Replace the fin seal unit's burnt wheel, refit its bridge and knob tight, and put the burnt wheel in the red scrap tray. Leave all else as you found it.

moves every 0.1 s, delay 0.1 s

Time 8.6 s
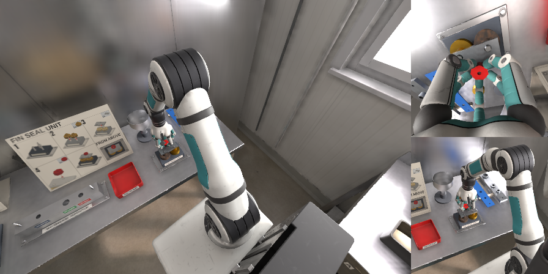C551 R443683388500600500416500554029t500477646i523494644m513518646r486518646l477493644e485550327

R502497499500447500500
R502497500500447500500i475505485m481476479
R502498500500448500500
R502498500500448500500
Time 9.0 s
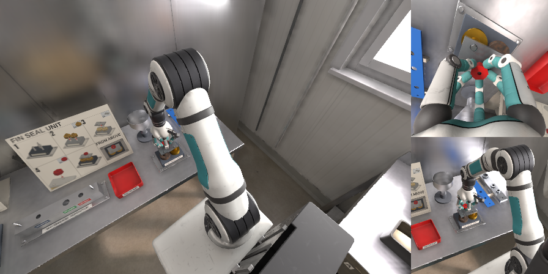C551 R443683388500600500401500489029t500477646i522494644m513518646r486518646l477493644e485550327

R502497500500447500500
R502497500500447500500m481476480r521477480
R502497500500448500500
R501497500500448500500
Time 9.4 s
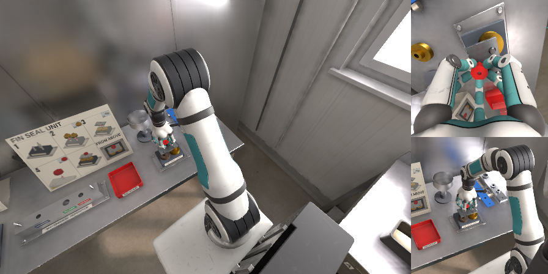C551 R443682388500600500445500416029t500477646i522493644m513518646r486518646l477493644e485550327

R501497500500448500500t500516491i482503491m486482487r516483487l518504491
R502497500500447500500t500505498i494501498m495494497r505495497l505501498
R502498500500451500500t500499500i500501500m500501500r499500500l499500500
R501498500500469500500i501500500
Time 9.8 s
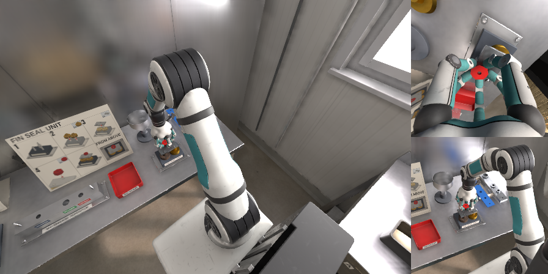C551 R443682388500600500520500402031t500476646i523493645m513519646r486518646l477493645e485550327

Rt500500499m500500499r500500499
Rt500500499i500499499m501500499r501501499l500500499
R501499500500504501500t500497499i502498499m502502499r500503499l497499499
R501499500500522501500t500494500i505497500m504505500r497506500l494498501
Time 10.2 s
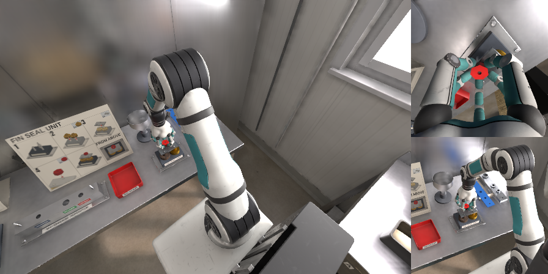C551 R442682388500600500536500407035t500475646i525494645m514521646r484520646l475492644e485550327

R502499500500542500500i507496501m504505500r497506500l493498501
R502499499500551500500i505498502m503503501r498503501l496498502
R501499499500553500500
R501499499500553500500i499500501l501500501
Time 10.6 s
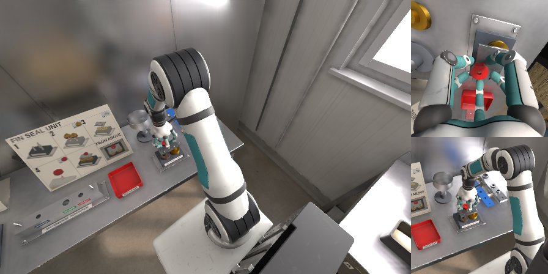C551 R443682388500600500477500403046t500469646i531490646m518525646r482525647l469490646e485549327

R501499499500553500500
R501499500500553500500
R501499500500553500500
R501499500500553500500
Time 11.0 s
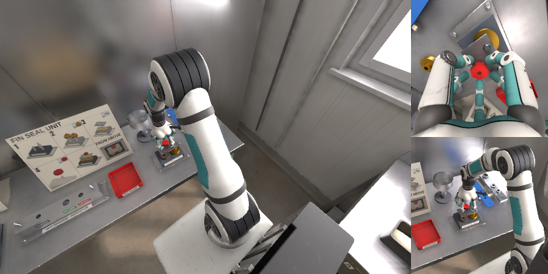C551 R442682388500600500414500448046t500469646i530490646m519525647r482525647l470490646e485549327

R501499499500553500500
R501499499500553500500
R501499500500553501500
R501499500500553501500
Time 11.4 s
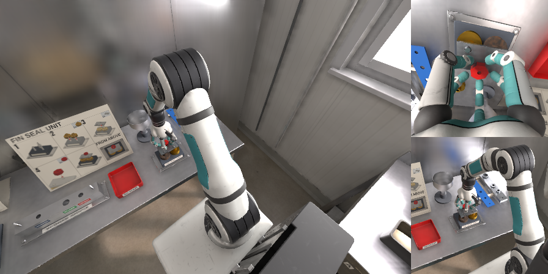C551 R442682388500600500401500515046t500469646i530490646m519525647r482525647l470490646e485549327

R502499500500554500500
R502499499500554500500
R501500499500553500500
R501499500500553500500
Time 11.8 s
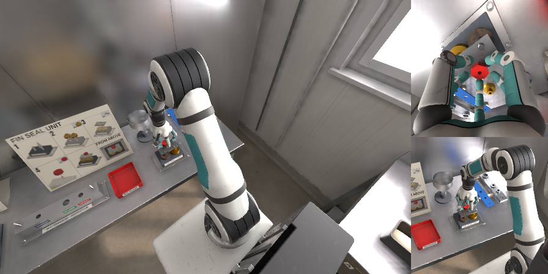C551 R442682388500600500450500587046t500469646i530490646m519525647r482525647l470490646e485549327

R501499500500553501500
R501499500500553501500
R502499499500553500500
R501499500500553500500
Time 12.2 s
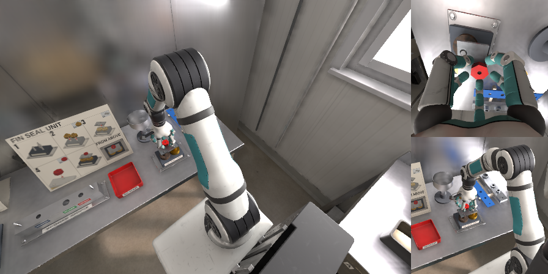C551 R442682388500600500517500598046t500469646i530490646m519525647r482525647l470490646e485549327

R501499500500553500500
R501499500500553500500
R501499499500553500500
R501499499500553501500m499499500r501499500
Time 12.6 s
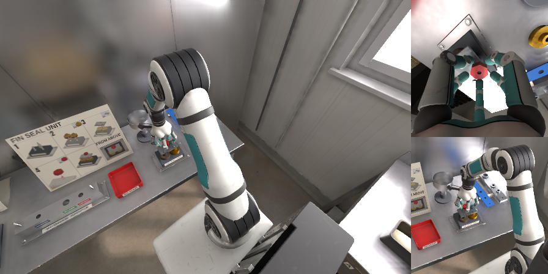C551 R442682388500600500582500557046t500469646i530490646m519525647r482525647l470490646e485550327

R501500499500553501500t500504501i496501501m497496500r503496500l504501501
R502499500500553500500r503495500
R502499500500553499500t500505500i495502500m497496500r503495500l505501500
R501499500500553500500t500506500i494502500m496496500r503495500l506502500
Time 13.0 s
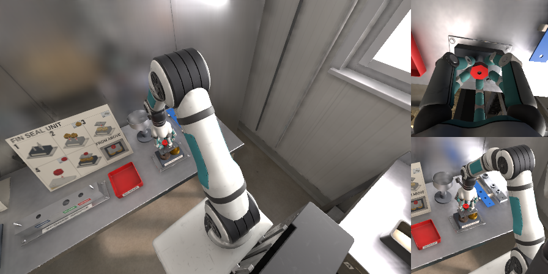C551 R443682388500600500596500471039t500472647i527491647m516522647r484521647l473491647e485550327

R500499499500539500500t500506500i494502500m496496500r504495500l506502500
R501499500500518500500t500503500i494502500m496495500r501499500l501500500
Ri497501498m498497498r502497498l503501498
Rt500512494i485505492m490487491r510486491l516505492
